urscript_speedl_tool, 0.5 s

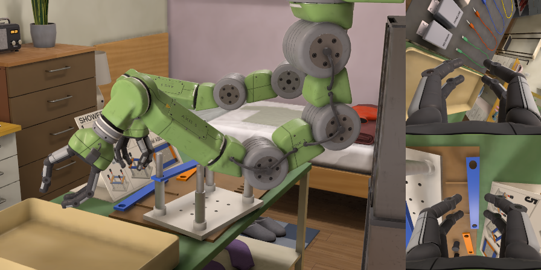R -210 600 1695, 0 100 0, -90 0 43, 41, tips 19 -28 147, 18 29 147, -18 28 147, -18 -28 147. L -291 445 1080, -63 77 -12, -77 -64 -5, 35, tips 18 26 147, 18 -26 147, -18 -26 146, -18 25 146. Base. Camera 741, 0 29 96, 100 -1 0

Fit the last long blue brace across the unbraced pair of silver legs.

speedl(in_tool([0.000, 0.002, 0.098, 0.00, 0.00, 0.00]), a=5) # right
rq_move(173) # right
set_thumb([0.000, 0.000, 0.000]) # right
set_index([0.000, 0.000, 0.000]) # right
set_middle([0.000, 0.000, 0.000]) # right
set_ring([0.000, 0.000, 0.000]) # right
speedl(in_tool([-0.006, -0.064, 0.076, 0.00, 0.00, 0.00]), a=5) # left
rq_move(184) # left
set_thumb([0.000, 0.000, 0.000]) # left
set_index([0.000, 0.000, 0.000]) # left
set_middle([0.000, 0.000, 0.000]) # left
set_ring([0.000, 0.000, 0.000]) # left
set_base([0.000, 0.000, 0.000])
